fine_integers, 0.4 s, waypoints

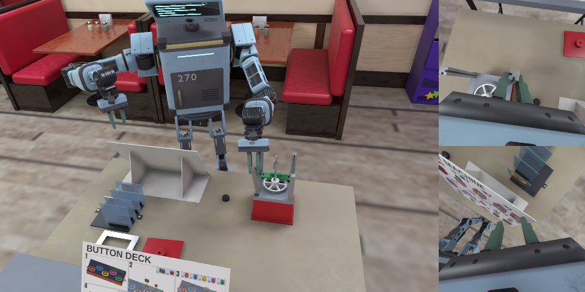R 373 -373 347, 16 7 -99, 42 -91 0, 36. L 698 146 262, 54 -9 -84, -39 -91 -15, 18. Base. Camera 1632 -95 1074, -81 10 -58, 15 99 -5
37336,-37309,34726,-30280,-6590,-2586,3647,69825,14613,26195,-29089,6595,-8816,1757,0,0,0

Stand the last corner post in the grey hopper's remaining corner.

37328,-37297,34728,-30281,-6592,-2586,3647,69939,14495,25879,-29084,6480,-8801,21,1,3,0
